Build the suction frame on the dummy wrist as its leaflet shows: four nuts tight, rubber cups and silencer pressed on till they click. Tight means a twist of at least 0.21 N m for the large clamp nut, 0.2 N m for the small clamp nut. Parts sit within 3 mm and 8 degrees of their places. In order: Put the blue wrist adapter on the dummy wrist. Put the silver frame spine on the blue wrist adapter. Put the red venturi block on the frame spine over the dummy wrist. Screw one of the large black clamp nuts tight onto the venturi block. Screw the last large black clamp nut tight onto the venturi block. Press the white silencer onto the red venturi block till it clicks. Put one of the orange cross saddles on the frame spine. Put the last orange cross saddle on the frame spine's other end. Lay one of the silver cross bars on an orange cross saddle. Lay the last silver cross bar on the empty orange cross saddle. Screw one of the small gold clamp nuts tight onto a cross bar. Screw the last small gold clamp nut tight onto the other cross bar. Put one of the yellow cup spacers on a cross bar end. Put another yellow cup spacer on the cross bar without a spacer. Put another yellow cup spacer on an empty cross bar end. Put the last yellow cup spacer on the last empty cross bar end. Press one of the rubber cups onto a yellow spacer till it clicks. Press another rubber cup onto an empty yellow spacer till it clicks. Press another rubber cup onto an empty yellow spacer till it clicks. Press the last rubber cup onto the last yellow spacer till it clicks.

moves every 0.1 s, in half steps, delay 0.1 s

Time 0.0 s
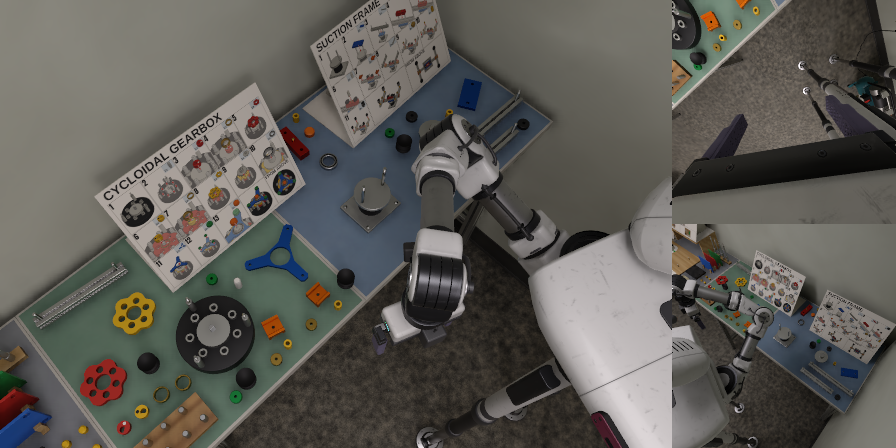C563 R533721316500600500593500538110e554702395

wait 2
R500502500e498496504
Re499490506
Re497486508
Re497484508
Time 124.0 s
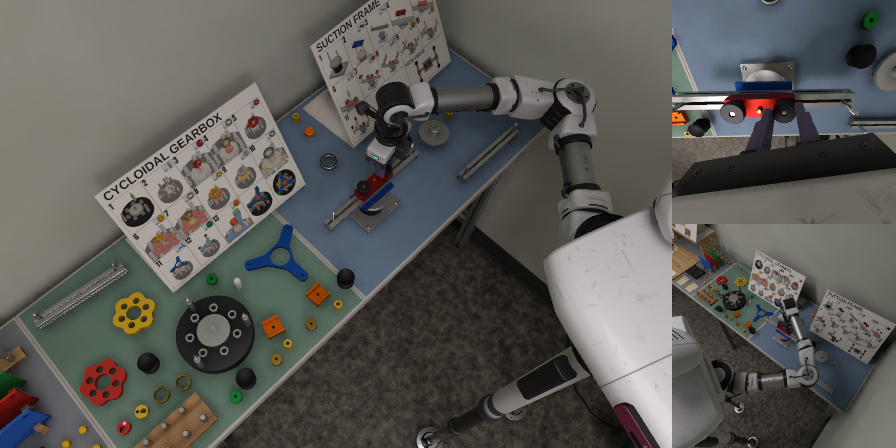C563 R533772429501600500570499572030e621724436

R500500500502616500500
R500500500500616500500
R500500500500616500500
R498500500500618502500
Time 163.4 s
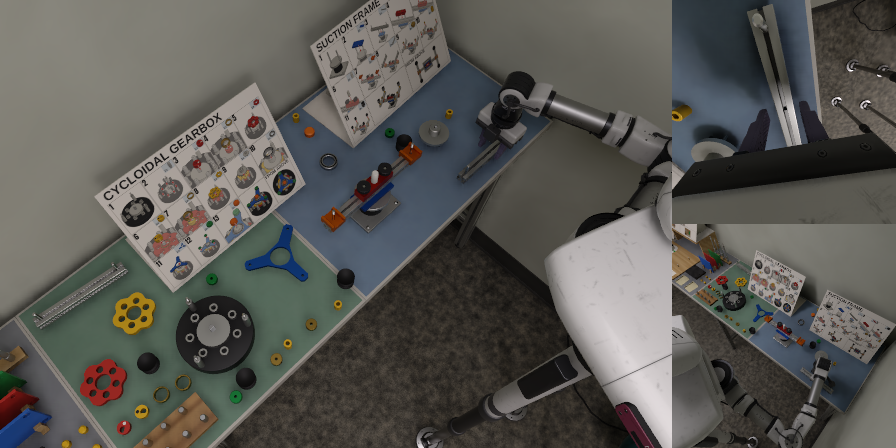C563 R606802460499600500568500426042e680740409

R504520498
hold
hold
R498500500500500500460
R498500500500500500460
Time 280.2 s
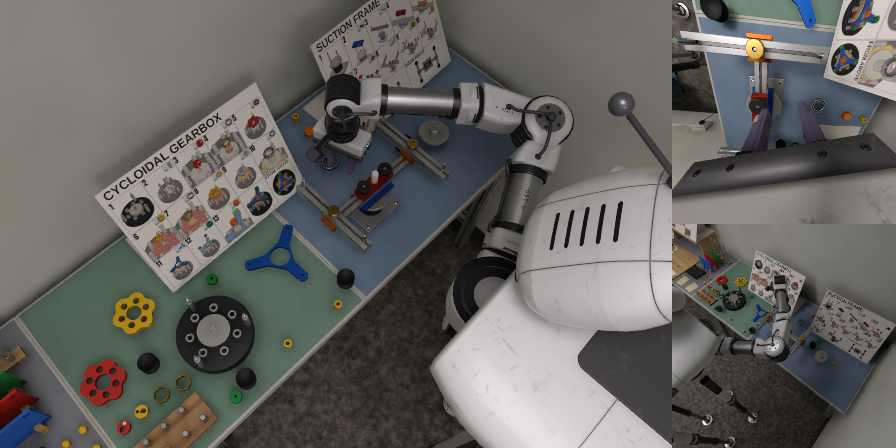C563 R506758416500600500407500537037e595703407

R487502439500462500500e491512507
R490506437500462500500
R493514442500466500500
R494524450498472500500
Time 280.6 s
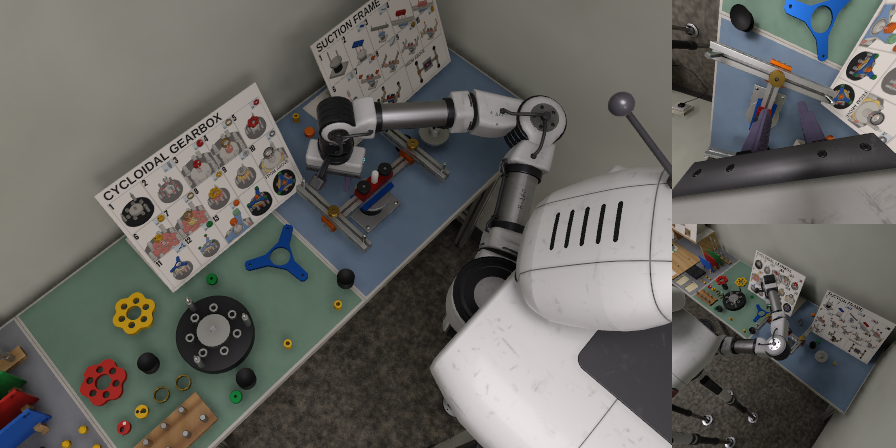C563 R503760404500600501401500512037e593705408

R496538466498480500500
R497548478500488500500
R499550490500494500500
R502544496
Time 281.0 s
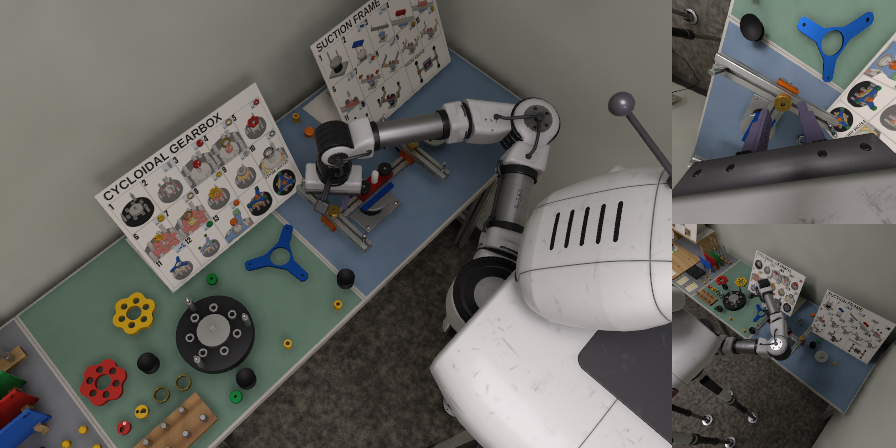C563 R503768400500600501400500504037e592709409

R500528500
hold
hold
hold
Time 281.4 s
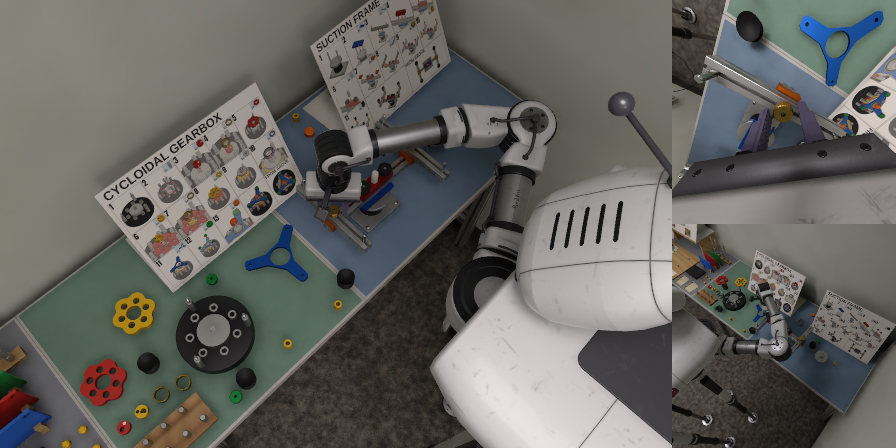C563 R503771400500600500400500504037e592711410

R500500500500500500462
hold
hold
hold
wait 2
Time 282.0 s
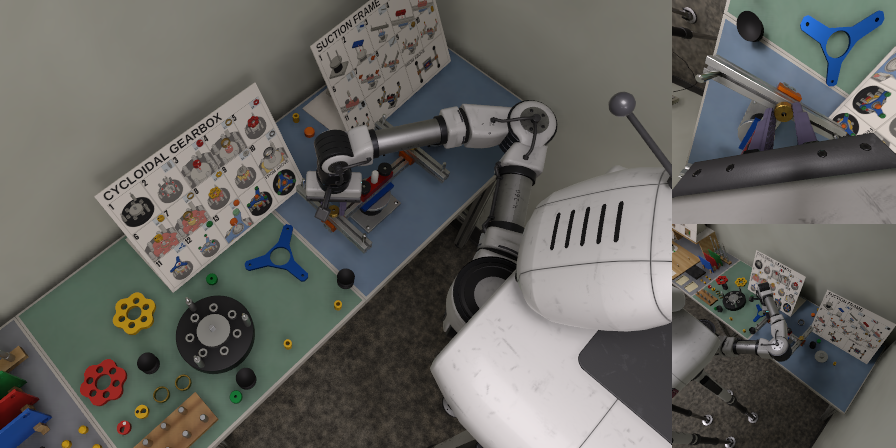C563 R503771400501600500400500504025e592711410

R498500500500526502500
R498500500500570502500
R498500500500604500500
R498500500500616500500e499474494
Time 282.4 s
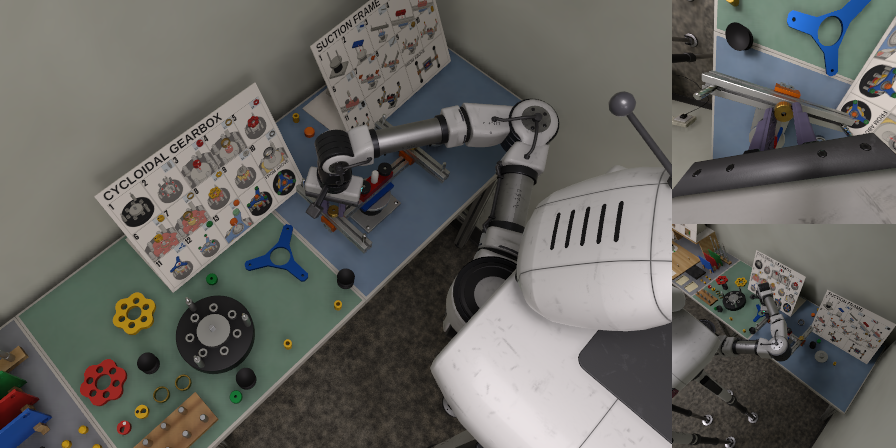C563 R503772400500600501410500544024e592708409

R498498500500594500500
R498498500500552502500
hold
hold
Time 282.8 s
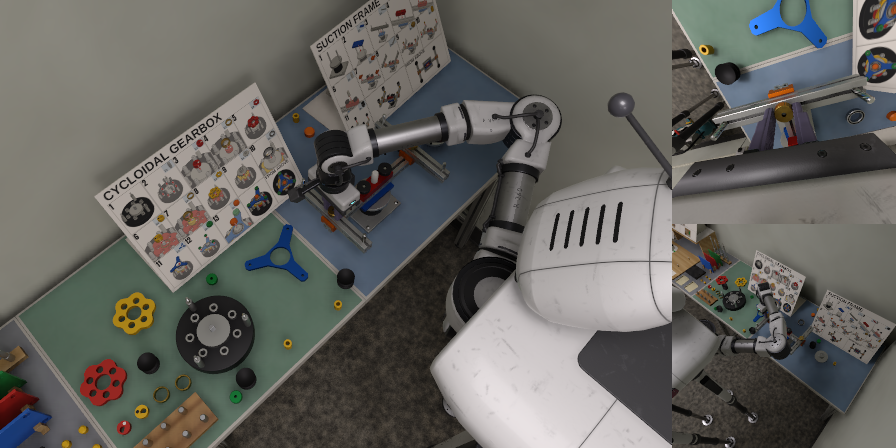C563 R503771400500600500436500577025e592705408

hold
R498500500500502500513
hold
hold
hold
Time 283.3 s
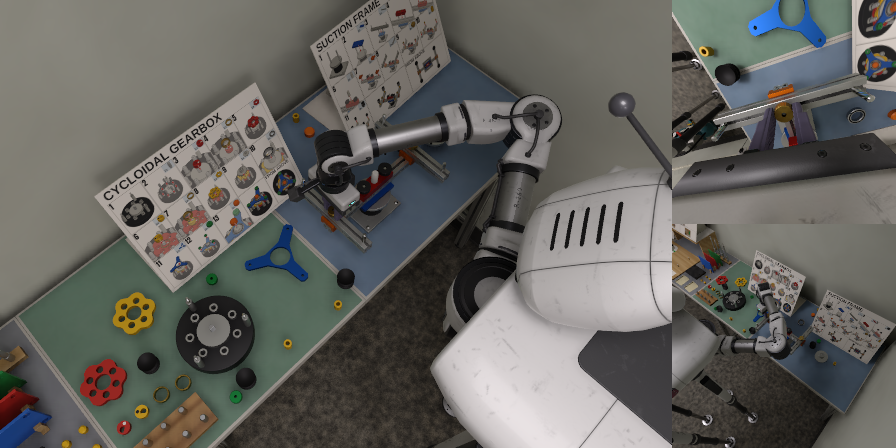C563 R503771400500600500436500577028e592705408

hold
hold
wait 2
R500472500
R500446496500498500500
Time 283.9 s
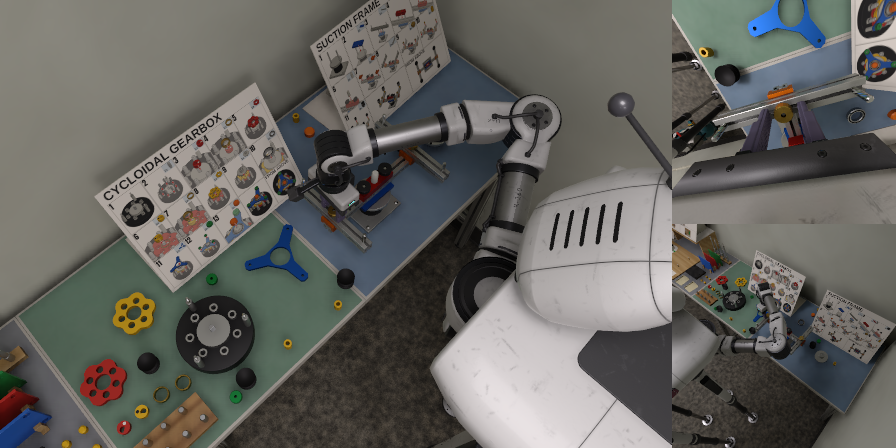C563 R503770400500600500437500577038e592704408

R493442475500490500500
R482460450500478500494
R473492427500468500500
R467520413500464500500e444510519
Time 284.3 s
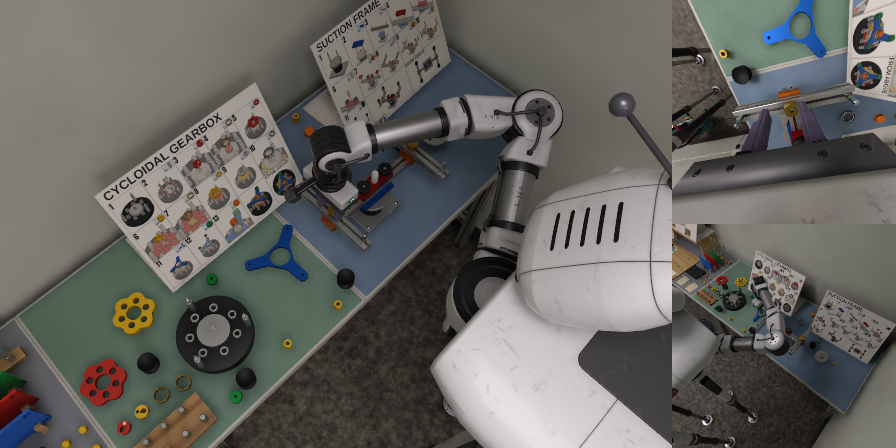C563 R499761391500600501427499568032e588700408

R465536408500462500500
R465538408500460500500
R467538407498460500500
R467536407498462500500
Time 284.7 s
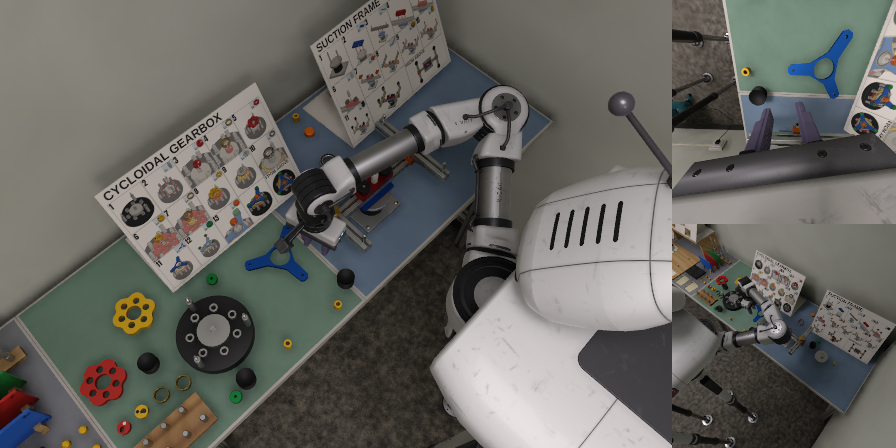C563 R492769372500600501411500545032e572702412

R467538407498462500500
R465538408500460500500
R465536408500460500500e393522495
R467536409500462500500
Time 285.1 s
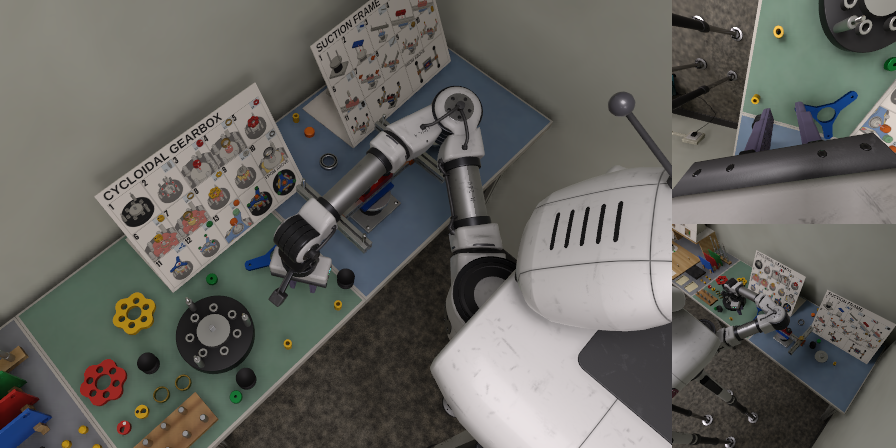C563 R485777353500600501402500518032e551705412

R467542413498464500500
R470550421498466500500
R479558440500476502500
R488564465500486502500
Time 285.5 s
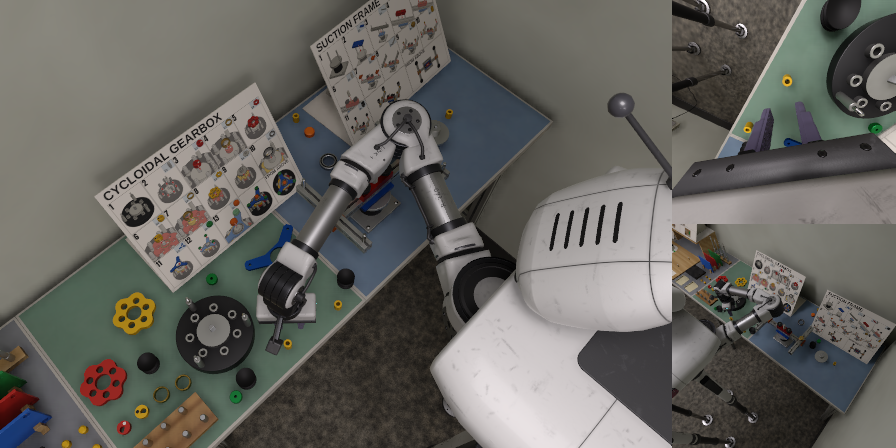C563 R479787337500600501400500495032e531710407

R494562485
R497552494498498500500
R500530498
R500510500
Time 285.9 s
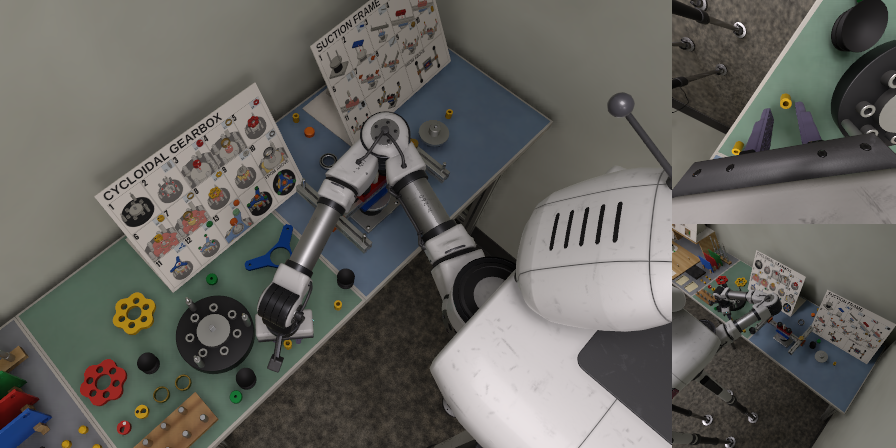C563 R478798334500600500400500492032e526716407

hold
hold
R498514500
R496530498
R496536497500498500500
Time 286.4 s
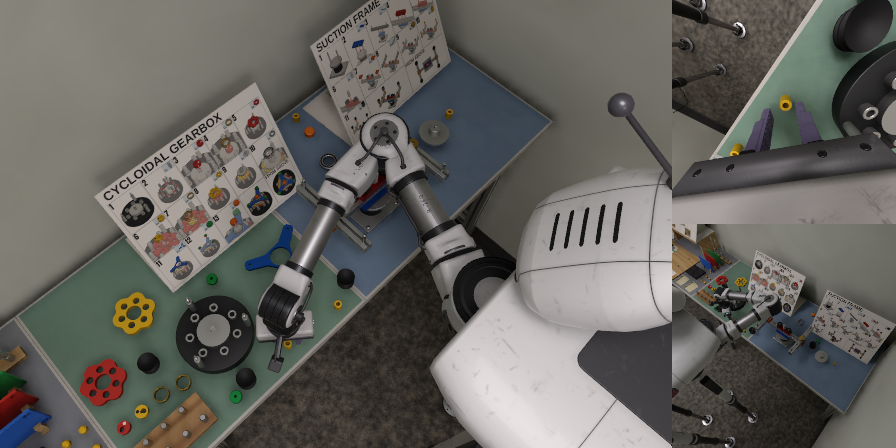C563 R477801334500600500400500492032e526718406

R496530497
R498518498
hold
hold
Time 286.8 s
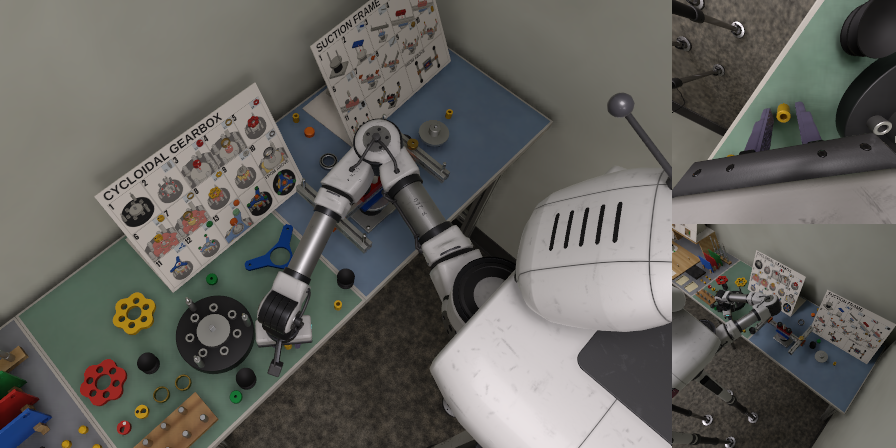C563 R477805334500600500400500491032e524720406

R500498500500500500468
hold
hold
hold
hold
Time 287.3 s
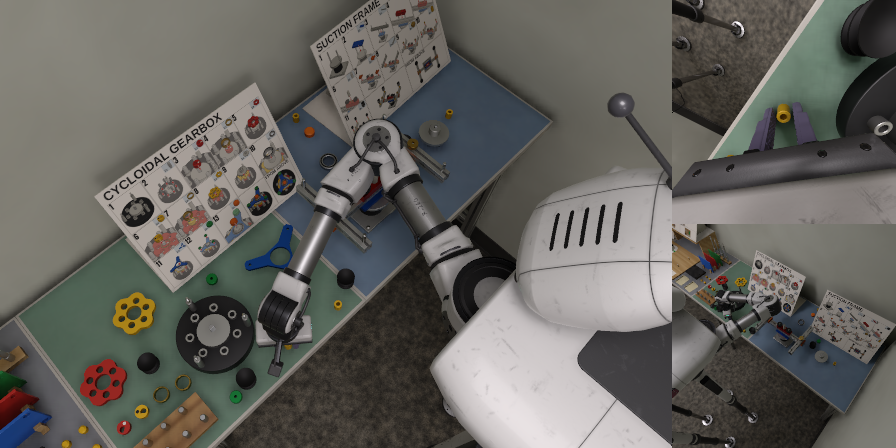C563 R477805334500600500400500491017e524720406

hold
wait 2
R500476500
R500448504
R502426518
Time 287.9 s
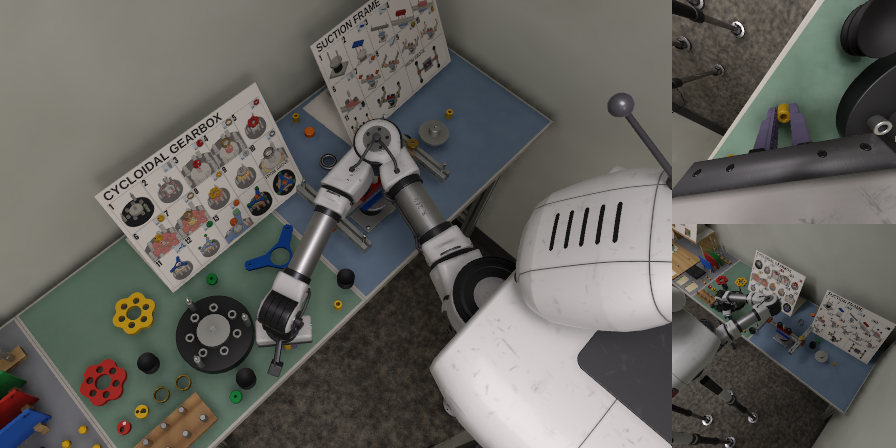C563 R477800334500600500400500491016e525717406

R505420538
R508430564
R508446586e588480526
R510456598
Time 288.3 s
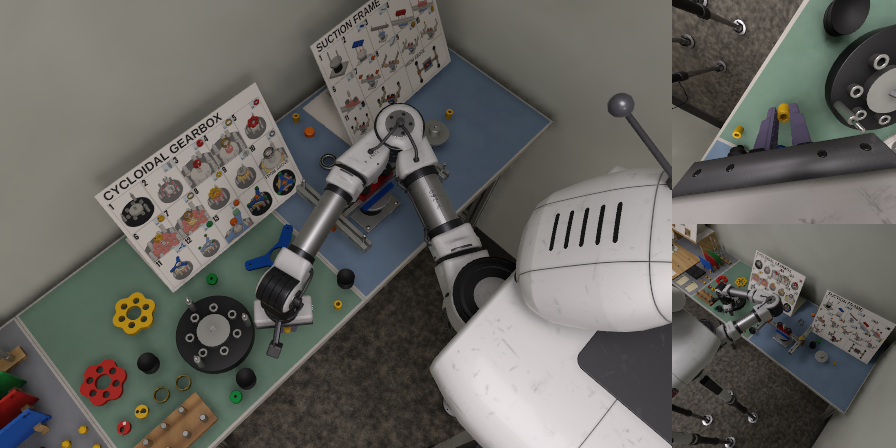C563 R478785346500600500400500491016e539710410

R510458600
R510458598
R510456598
R510456600
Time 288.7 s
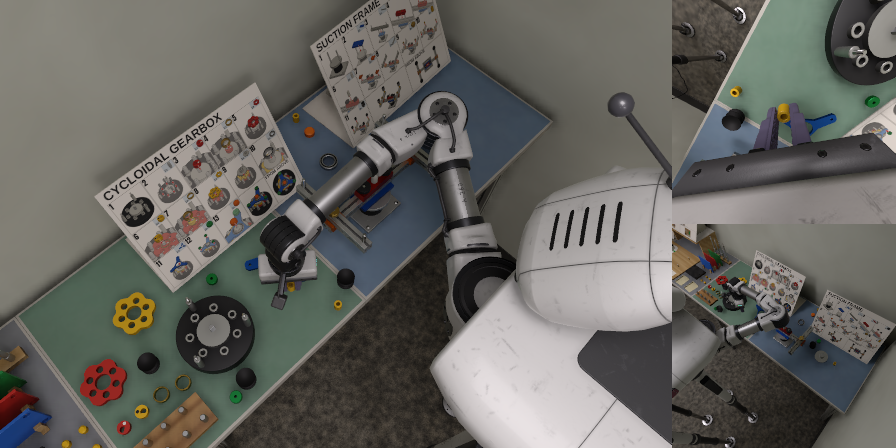C563 R480777364500600500400500491016e557707413

R510456600
R510458598
R510456598
R510456598
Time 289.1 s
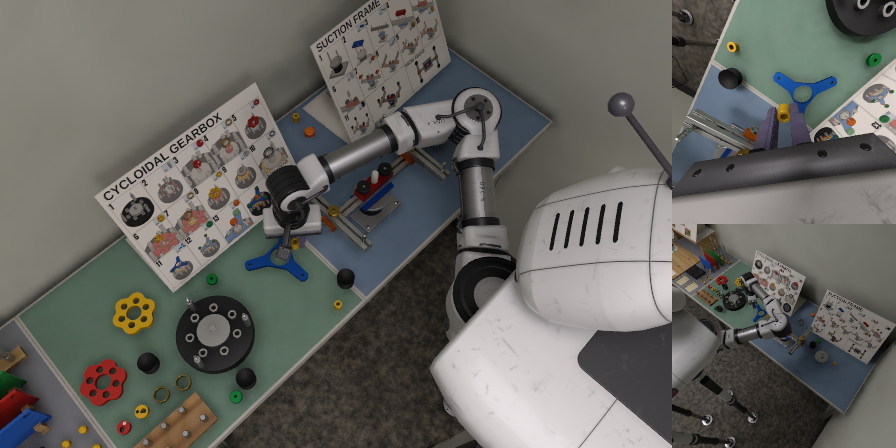C563 R483768385500600499400500491016e569705413

R510456598e530496496
R510458598e524498497
R508460596e518498498
R509472588
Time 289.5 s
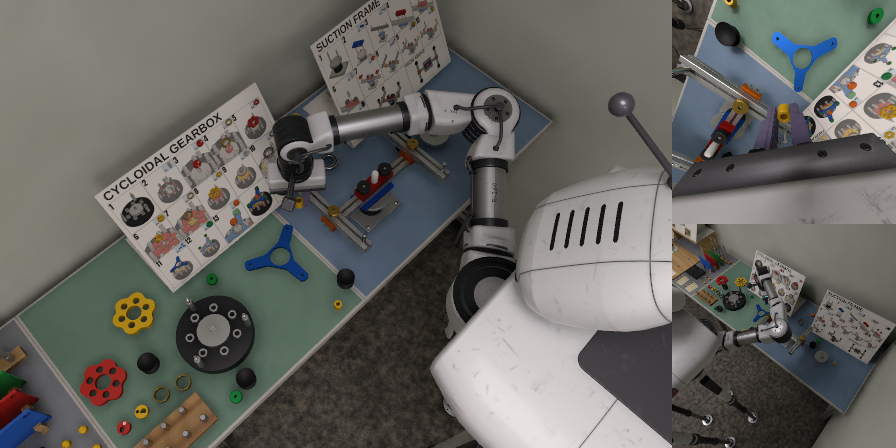C563 R485759405500600499400500491016e575704412

R507488572
R503514544
R500532518
R500526504
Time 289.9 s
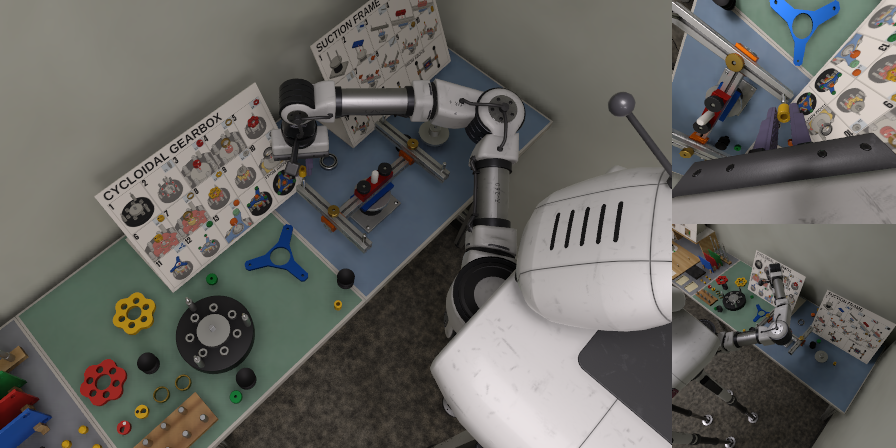C563 R486759417500600500400500492016e576706412

R500510500
hold
hold
R502502496
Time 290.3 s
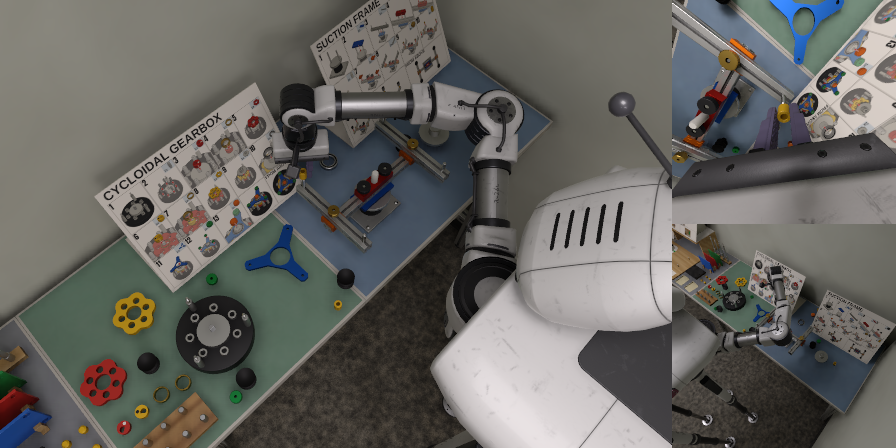C563 R486761418500600500400500491016e576707412

R501504494
R502506496
R500508500
R500512500
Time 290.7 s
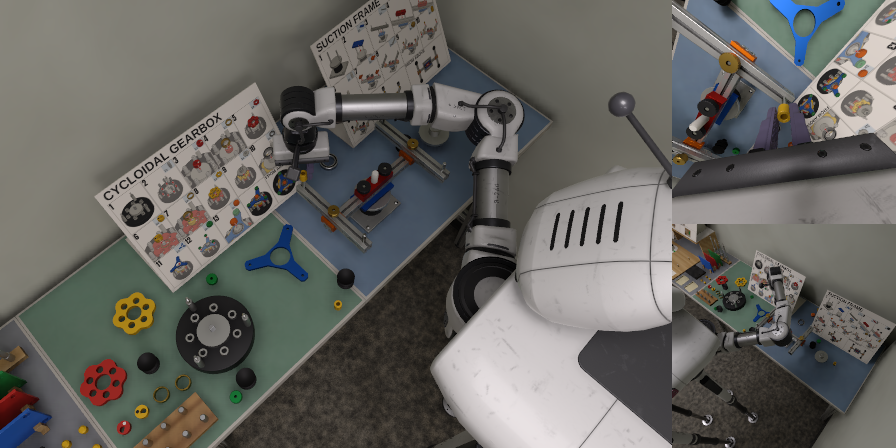C563 R487762417500600500400500491016e576707413

R500514500
R500514500
R500512500
R500508500
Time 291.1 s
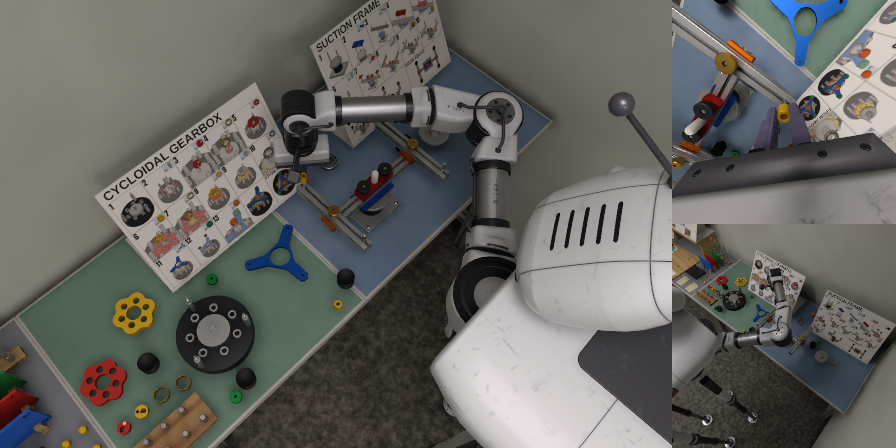C563 R487765417500600500400500492016e576708413

R500504500502500500500
hold
hold
R500516500
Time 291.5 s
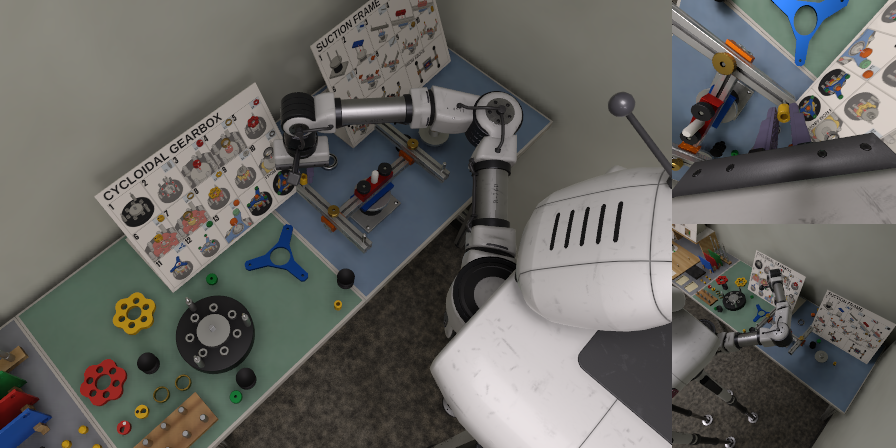C563 R487765417500600501400500492016e576708413

R500532500
R500536500
R500526500
R500514500
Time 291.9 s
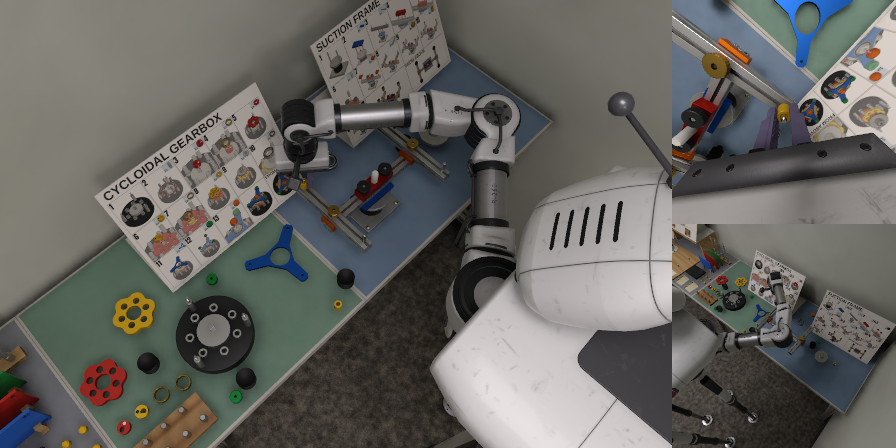C563 R486771417500600501400500491016e576711413

hold
hold
R500504500498500500510
R500500500498500500513
hold
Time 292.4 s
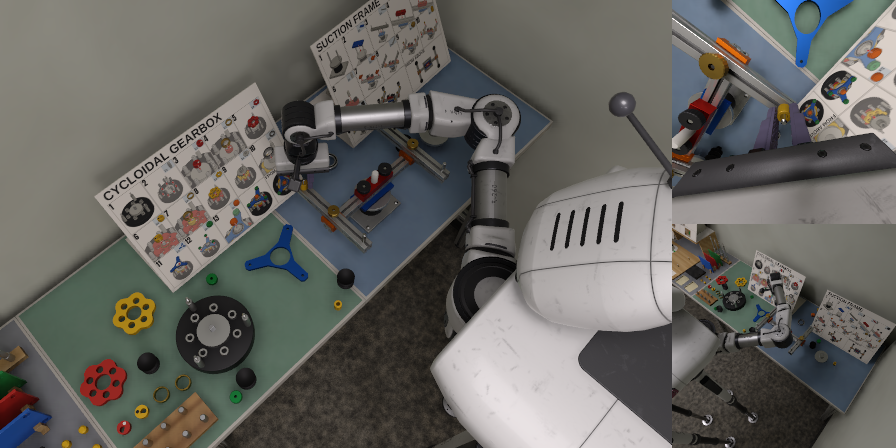C563 R487771417500600500400500491016e576711413

hold
hold
hold
hold
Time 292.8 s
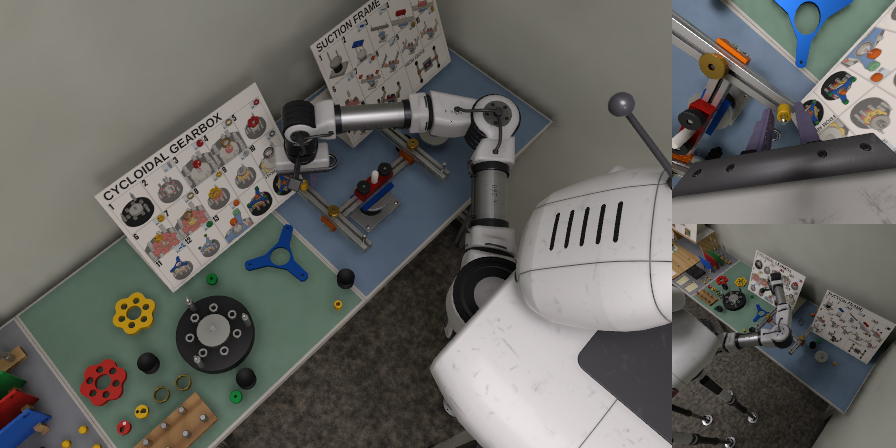C563 R486772417500600500400500491029e576711413

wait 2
R500474500
R502444500
R506416503
R517410506500502500503
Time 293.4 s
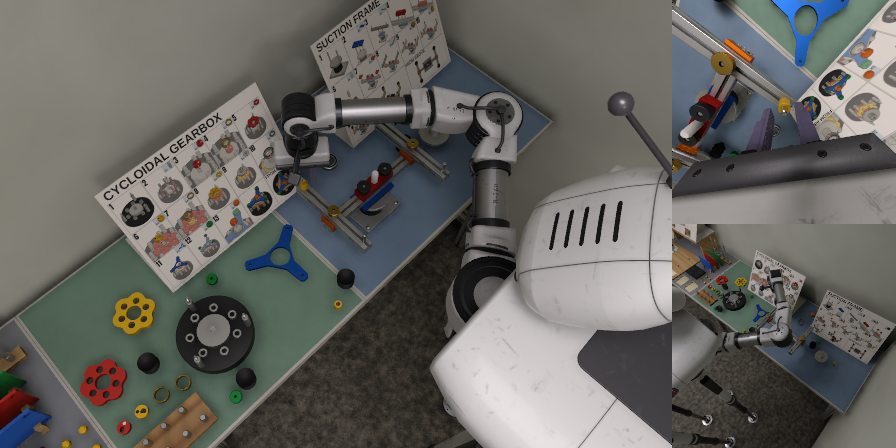C563 R487762417500600500400500491029e577706412

R547430521e540474485
R579462533500504500500e569494484
R598486543500504500500
R600496542500504500500
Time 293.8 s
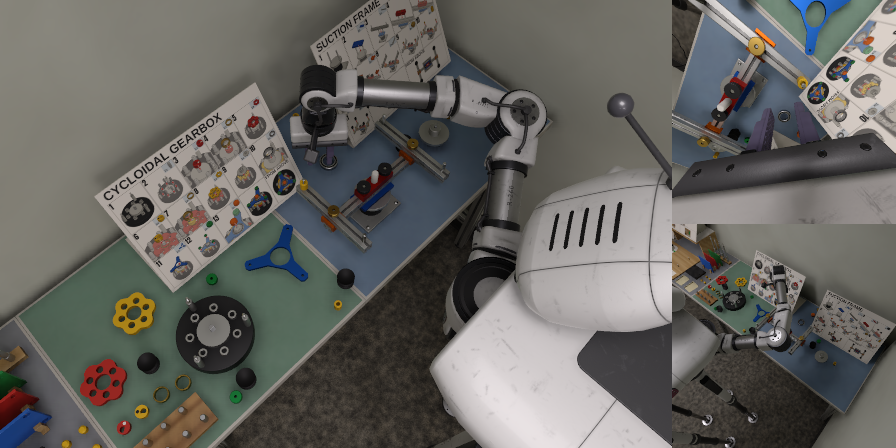C563 R501752423499600500400499494032e589703409

R600500544500504498500
R600502544500504498500
R600504546
R599508549500504500500
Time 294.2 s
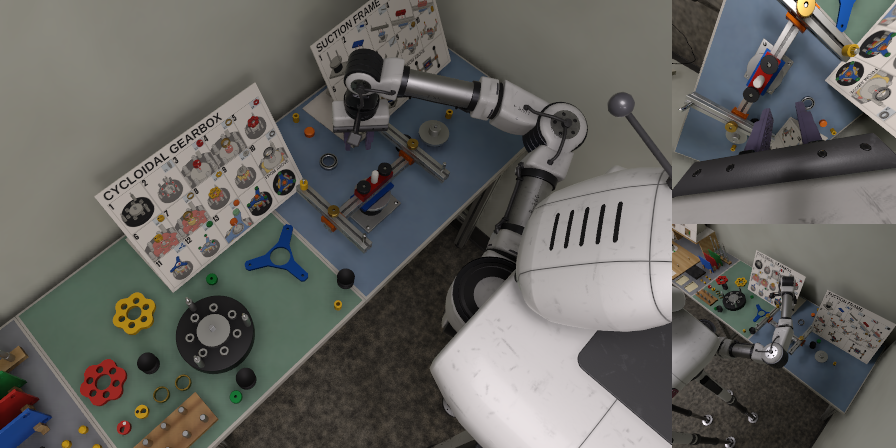C563 R522752432500600500400500496032e606705402

R595512553500504500500
R594518557500504500500
R588526562500504500500
R584532564500506498500e532530484
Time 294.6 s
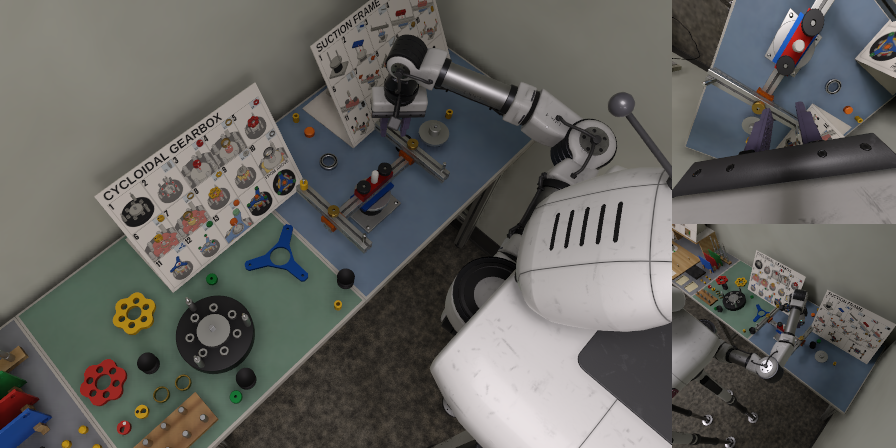C563 R544756445499600500400499500032e617709396

R579536567
R573540570502504500500
R569546572502504500500
R565550573500506500500
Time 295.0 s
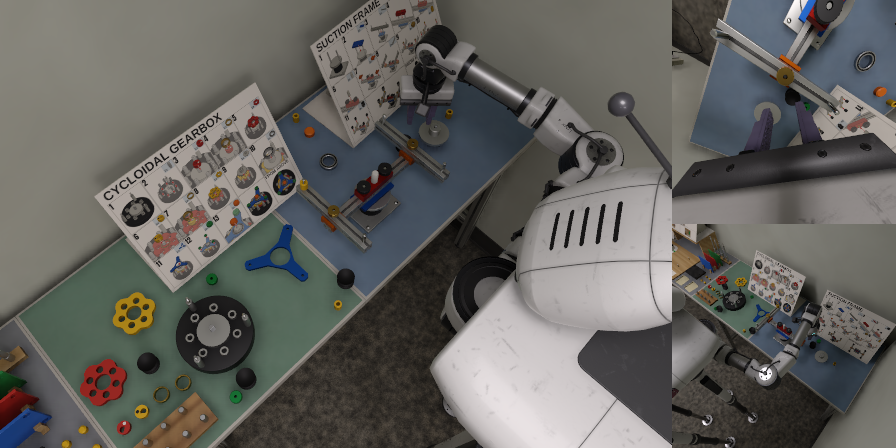C563 R557764458500600500400500502032e621715395

R559554575
R554556578502504500500
R552558578502504500500
R552558578502504500500
